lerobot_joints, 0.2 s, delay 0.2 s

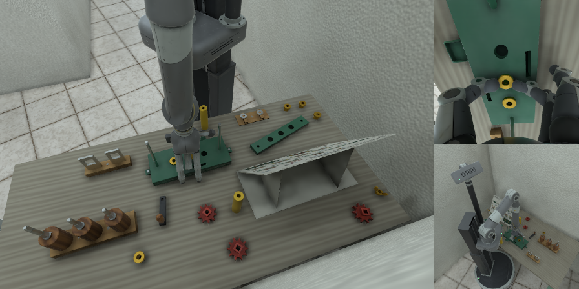R joints -54 52 -5 133 -40 -5 44, 282 247 38, 0 -3 -100, 66 75 -2, 23, tips 0 -26 158, 30 95 176, 0 21 160, -30 95 176. Torso joints 877. Base. Camera 540 627 781, -42 -38 -83, -67 74 0
{"j1.pos": -53.9, "j2.pos": 52.1, "j3.pos": -4.8, "j4.pos": 132.6, "j5.pos": -39.8, "j6.pos": -5.0, "j7.pos": 44.1, "grip.pos": 15, "thumb_x.pos": 0.0, "thumb_y.pos": -26.1, "thumb_z.pos": 158.3, "index_x.pos": 30.3, "index_y.pos": 94.7, "index_z.pos": 175.8, "middle_x.pos": 0.0, "middle_y.pos": 20.6, "middle_z.pos": 160.3, "ring_x.pos": -30.3, "ring_y.pos": 95.0, "ring_z.pos": 176.1, "t1.pos": 877.0, "forward.pos": 0.0, "left.pos": 0.0, "turn_left.pos": 0.0}

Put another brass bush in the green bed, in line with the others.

{"j1.pos": -43.9, "j2.pos": 44.9, "j3.pos": 3.2, "j4.pos": 132.6, "j5.pos": -44.2, "j6.pos": 5.6, "j7.pos": 39.0, "grip.pos": 23, "thumb_x.pos": 0.0, "thumb_y.pos": -30.6, "thumb_z.pos": 158.2, "index_x.pos": 30.3, "index_y.pos": 110.3, "index_z.pos": 167.7, "middle_x.pos": 0.0, "middle_y.pos": 26.9, "middle_z.pos": 160.2, "ring_x.pos": -30.3, "ring_y.pos": 112.5, "ring_z.pos": 166.5, "t1.pos": 877.0, "forward.pos": -0.2, "left.pos": 0.0, "turn_left.pos": 0.0}
